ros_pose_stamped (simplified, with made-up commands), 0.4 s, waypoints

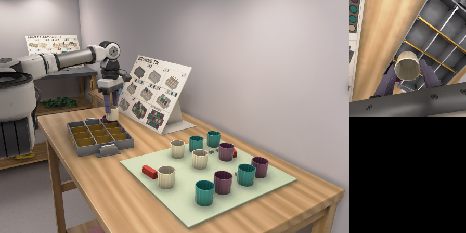R 638 431 110, 0 0 -100, -79 -61 0, 48. Base. Camera 218 -647 467, 53 79 -32, 84 -55 3
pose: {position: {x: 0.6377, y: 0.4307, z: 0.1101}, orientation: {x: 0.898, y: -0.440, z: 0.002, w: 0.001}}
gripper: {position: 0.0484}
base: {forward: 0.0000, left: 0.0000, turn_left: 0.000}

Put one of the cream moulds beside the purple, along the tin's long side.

pose: {position: {x: 0.6374, y: 0.4313, z: 0.0987}, orientation: {x: 0.898, y: -0.440, z: 0.002, w: 0.000}}
gripper: {position: 0.0425}
